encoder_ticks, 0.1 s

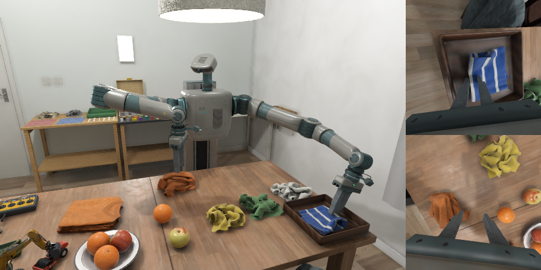R joints 122 54 -119 136 101 -76 16, 429 -260 188, 0 0 -100, 87 -50 0, 60. L joints 78 37 -83 44 104 -81 4, 764 372 31, 0 -35 -94, 0 -94 35, 24. Torso joints 630. Base. Camera 1499 -474 712, -91 28 -32, 29 96 0
3431,2663,697,3593,3195,1186,2226,60,2932,2468,1107,2550,3231,1132,2092,24,630,0,0,2048

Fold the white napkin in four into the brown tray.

3431,2663,697,3593,3195,1186,2225,60,2957,2468,1061,2595,3154,1135,2155,27,630,0,0,2048
